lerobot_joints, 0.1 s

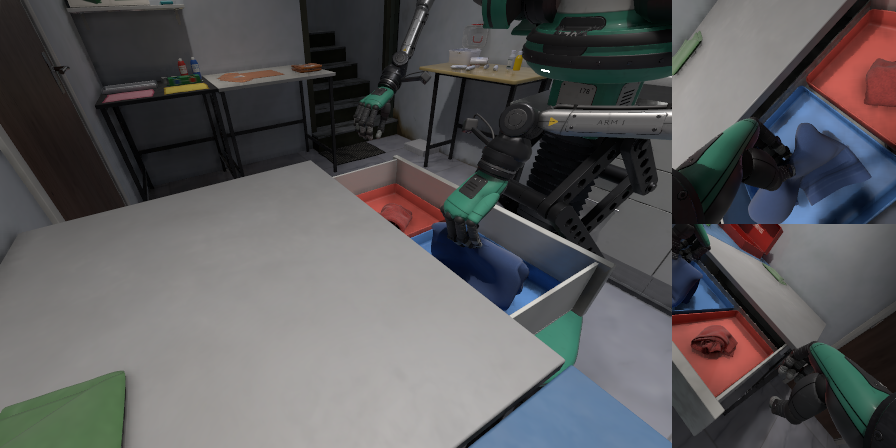R joints 19 108 -53 130 -33 -6 114, 385 -316 186, 20 10 -97, 87 45 23, 35, tips 15 22 124, 21 72 125, 4 72 125, -13 73 121, -28 75 109. L joints 64 51 -85 117 43 -73 68, 415 127 120, -28 2 -96, -96 5 28, 3, tips 15 -33 125, 21 -52 126, 2 -51 127, -13 -48 122, -28 -49 109. Torso joints 246. Base. Camera 811 483 487, -28 -77 -57, -93 37 -5
{"right_j1.pos": 18.5, "right_j2.pos": 108.0, "right_j3.pos": -53.0, "right_j4.pos": 129.9, "right_j5.pos": -32.6, "right_j6.pos": -6.3, "right_j7.pos": 114.0, "right_grip.pos": 37, "right_thumb_x.pos": 15.2, "right_thumb_y.pos": 21.7, "right_thumb_z.pos": 124.0, "right_index_x.pos": 21.2, "right_index_y.pos": 71.9, "right_index_z.pos": 125.0, "right_middle_x.pos": 3.8, "right_middle_y.pos": 72.0, "right_middle_z.pos": 124.9, "right_ring_x.pos": -12.5, "right_ring_y.pos": 72.9, "right_ring_z.pos": 121.4, "right_little_x.pos": -27.7, "right_little_y.pos": 74.6, "right_little_z.pos": 109.2, "left_j1.pos": 64.1, "left_j2.pos": 51.3, "left_j3.pos": -84.6, "left_j4.pos": 117.1, "left_j5.pos": 42.6, "left_j6.pos": -72.8, "left_j7.pos": 68.2, "left_grip.pos": 3, "left_thumb_x.pos": 15.1, "left_thumb_y.pos": -33.3, "left_thumb_z.pos": 125.0, "left_index_x.pos": 21.1, "left_index_y.pos": -51.6, "left_index_z.pos": 126.0, "left_middle_x.pos": 1.9, "left_middle_y.pos": -51.5, "left_middle_z.pos": 126.5, "left_ring_x.pos": -12.6, "left_ring_y.pos": -47.6, "left_ring_z.pos": 122.1, "left_little_x.pos": -27.8, "left_little_y.pos": -48.8, "left_little_z.pos": 109.5, "t1.pos": 246.3, "forward.pos": 0.0, "left.pos": 0.0, "turn_left.pos": 0.0}

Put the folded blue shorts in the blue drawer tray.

{"right_j1.pos": 18.6, "right_j2.pos": 108.0, "right_j3.pos": -53.0, "right_j4.pos": 129.9, "right_j5.pos": -32.6, "right_j6.pos": -6.3, "right_j7.pos": 114.0, "right_grip.pos": 37, "right_thumb_x.pos": 15.3, "right_thumb_y.pos": 21.4, "right_thumb_z.pos": 123.9, "right_index_x.pos": 21.7, "right_index_y.pos": 71.8, "right_index_z.pos": 124.9, "right_middle_x.pos": 3.8, "right_middle_y.pos": 72.0, "right_middle_z.pos": 124.9, "right_ring_x.pos": -12.6, "right_ring_y.pos": 73.6, "right_ring_z.pos": 121.6, "right_little_x.pos": -27.8, "right_little_y.pos": 74.6, "right_little_z.pos": 109.2, "left_j1.pos": 63.9, "left_j2.pos": 50.4, "left_j3.pos": -84.4, "left_j4.pos": 114.8, "left_j5.pos": 42.6, "left_j6.pos": -71.8, "left_j7.pos": 67.7, "left_grip.pos": 0, "left_thumb_x.pos": 18.7, "left_thumb_y.pos": -69.9, "left_thumb_z.pos": 108.0, "left_index_x.pos": 18.9, "left_index_y.pos": -30.4, "left_index_z.pos": 116.0, "left_middle_x.pos": 4.6, "left_middle_y.pos": -39.7, "left_middle_z.pos": 120.3, "left_ring_x.pos": -12.3, "left_ring_y.pos": -48.0, "left_ring_z.pos": 121.6, "left_little_x.pos": -27.8, "left_little_y.pos": -48.7, "left_little_z.pos": 109.5, "t1.pos": 246.4, "forward.pos": 0.0, "left.pos": -0.1, "turn_left.pos": 0.0}
